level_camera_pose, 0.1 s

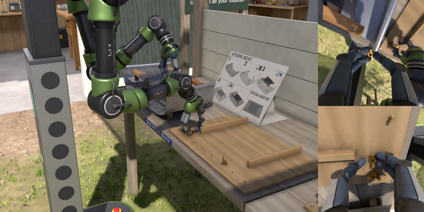R 133 614 1312, -3 100 -2, -88 -4 -47, 23, tips 0 -20 145, 12 20 147, -12 20 147. L 39 409 1466, -1 100 0, 73 0 -68, 4, tips 0 12 145, 12 -9 146, -12 -9 146. Base. Camera 1401, -1 36 93, 100 2 0
R533653578497600498412496453023t500500500i500500500m500500500 L510602617499600500573500432004t500500500i500500500m500500500 B500500500

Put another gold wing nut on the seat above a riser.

R533654578496600498412496453025t500499501i500501500 L510602617499600500573500432000t500489496i500510496m500511495
